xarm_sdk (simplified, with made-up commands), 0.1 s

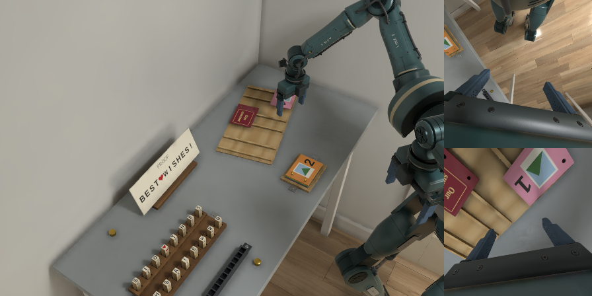R 252 -578 66, 0 0 -100, -95 -32 -1, 95. L 283 53 320, 0 0 -100, 0 100 0, 110. Base. Camera 880 534 1155, -22 -66 -72, -95 32 0
right.set_servo_cartesian([252.2, -577.7, 65.9, -179.7, 0.1, -71.3])
right.set_gripper_position(736)
left.set_servo_cartesian([283.5, 53.1, 319.7, -179.9, 0.0, -180.0])
left.set_gripper_position(850)
base.move(0.0, 0.0, 0.0)

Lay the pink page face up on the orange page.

right.set_servo_cartesian([238.8, -633.2, 64.9, -179.9, -0.3, -96.8])
left.set_servo_cartesian([283.5, 53.0, 319.6, -179.9, 0.0, -180.0])
